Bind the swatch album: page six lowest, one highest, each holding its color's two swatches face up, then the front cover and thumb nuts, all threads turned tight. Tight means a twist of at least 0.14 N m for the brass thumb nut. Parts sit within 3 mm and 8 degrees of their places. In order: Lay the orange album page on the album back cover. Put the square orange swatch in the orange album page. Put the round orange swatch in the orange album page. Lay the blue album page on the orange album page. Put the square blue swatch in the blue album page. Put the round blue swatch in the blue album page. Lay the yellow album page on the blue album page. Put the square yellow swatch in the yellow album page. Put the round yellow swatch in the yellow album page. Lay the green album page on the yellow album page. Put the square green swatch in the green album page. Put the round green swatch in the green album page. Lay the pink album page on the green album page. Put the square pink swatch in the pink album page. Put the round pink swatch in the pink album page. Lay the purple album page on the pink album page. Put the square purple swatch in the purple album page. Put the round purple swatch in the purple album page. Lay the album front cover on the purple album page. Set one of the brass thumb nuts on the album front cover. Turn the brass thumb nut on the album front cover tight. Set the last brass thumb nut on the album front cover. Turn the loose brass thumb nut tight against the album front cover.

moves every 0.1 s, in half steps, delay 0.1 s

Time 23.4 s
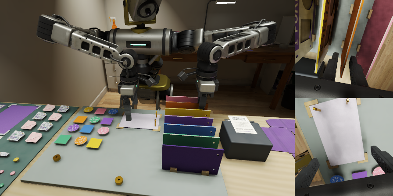C530 R479600394500600500487500401110e412521408 L546593386500600500512500599024e608531424

L500500500500502500476
hold
L500500500500500500500
hold
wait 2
L500486500
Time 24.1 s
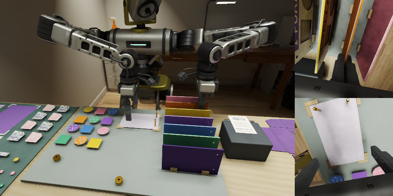C530 R479600394500600500487500401110e412521408 L546593386500600500513500599003e608531424

L500468500
L500446500
L500428500
L500414500
L500412500
